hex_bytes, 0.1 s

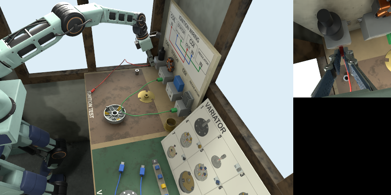R 93 701 960, 36 93 9, 26 0 -97, 11. Base. Camera 796, 6 72 69, 100 -9 0

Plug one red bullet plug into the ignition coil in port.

8008008008087FA801FFA800800800
